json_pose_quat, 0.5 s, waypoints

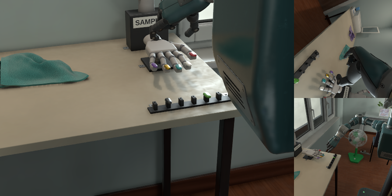R 516 78 187, 57 4 -82, -9 100 -1, 41, tips 15 8 117, 15 85 118, 6 43 74, -10 40 66, -22 39 60. Base. Camera -444 301 534, 88 -15 -46, -17 -98 -2
{"arm": {"position": [0.516, 0.078, 0.187], "rotation": [0.301, -0.046, 0.952, 0.008], "gripper": 0.041, "thumb": [0.015, 0.008, 0.117], "index": [0.015, 0.085, 0.118], "middle": [0.006, 0.043, 0.074], "ring": [-0.010, 0.040, 0.066], "little": [-0.022, 0.039, 0.060]}, "base": [0.000, 0.000, 0.000]}

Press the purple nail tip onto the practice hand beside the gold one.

{"done": true}
